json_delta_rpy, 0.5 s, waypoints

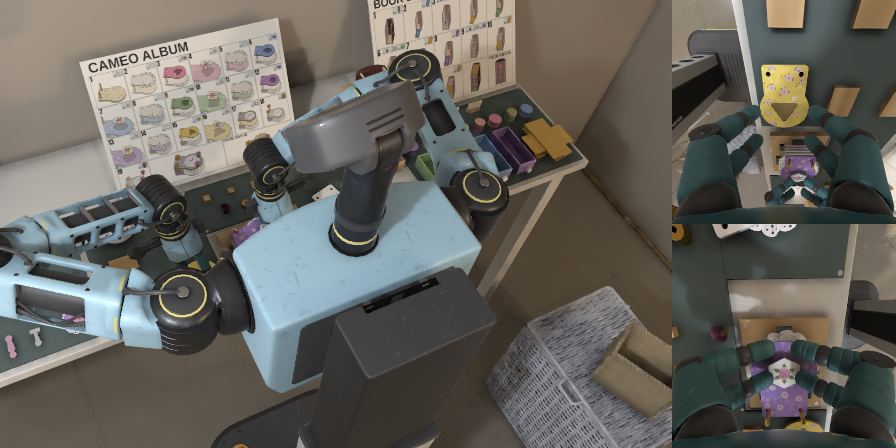R 361 -48 41, -1 -15 -99, -100 0 1, 12, tips 19 -15 108, 19 14 107, -19 19 110, -19 -18 110. L 329 144 70, 0 -21 -98, 100 0 0, 48, tips 19 32 131, 19 -32 131, -19 -32 131, -19 32 131. Base. Camera -371 351 1204, 48 -36 -80, -46 -88 12

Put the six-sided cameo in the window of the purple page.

{"right": {"position": {"x": 0.1, "y": 4.0, "z": -5.3}, "rotation": {"roll": 0.6, "pitch": -0.2, "yaw": -0.1}, "grip": 0.12, "thumb": {"thumb_x": 0.0, "thumb_y": -1.0, "thumb_z": 0.0}, "index": {"index_x": 0.0, "index_y": 0.0, "index_z": 0.2}, "middle": {"middle_x": 0.0, "middle_y": -5.0, "middle_z": -3.0}, "ring": {"ring_x": 0.0, "ring_y": 6.0, "ring_z": -3.4}}, "left": {"position": {"x": -0.1, "y": -0.1, "z": 0.0}, "rotation": {"roll": 0.1, "pitch": 0.3, "yaw": -0.6}, "thumb": {"thumb_x": 0.0, "thumb_y": 0.4, "thumb_z": 0.0}, "index": {"index_x": 0.0, "index_y": 0.2, "index_z": 0.2}, "middle": {"middle_x": 0.0, "middle_y": 0.1, "middle_z": 0.1}, "ring": {"ring_x": 0.0, "ring_y": 0.1, "ring_z": 0.1}}, "base": {"forward": -0.1, "left": -0.2, "turn_left": 0.0}}
